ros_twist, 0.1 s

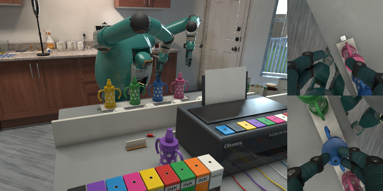R 267 5 174, -16 -13 -98, -67 74 1, 14, tips 0 -17 145, 12 12 146, -12 16 147. L 346 232 229, 0 1 -100, 59 -80 0, 35, tips 0 26 145, 12 -26 147, -12 -26 147. Base. Camera 1010 -960 491, -63 70 -35, 74 67 0

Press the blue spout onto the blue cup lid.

right_twist: {linear: {x: 0.001, y: 0.001, z: -0.043}, angular: {x: 0.00, y: 0.00, z: 0.00}}
right_gripper: {position: 0.000}
right_thumb: {thumb_x: 0.000, thumb_y: 0.000, thumb_z: 0.000}
right_index: {index_x: 0.000, index_y: 0.000, index_z: 0.000}
right_middle: {middle_x: 0.000, middle_y: 0.000, middle_z: 0.000}
left_twist: {linear: {x: 0.000, y: 0.000, z: 0.000}, angular: {x: 0.00, y: 0.00, z: 0.00}}
left_gripper: {position: 0.035}
left_thumb: {thumb_x: 0.000, thumb_y: 0.000, thumb_z: 0.000}
left_index: {index_x: 0.000, index_y: 0.000, index_z: 0.000}
left_middle: {middle_x: 0.000, middle_y: 0.000, middle_z: 0.000}
cmd_vel: {linear: {x: 0.000, y: 0.000}, angular: {z: 0.00}}
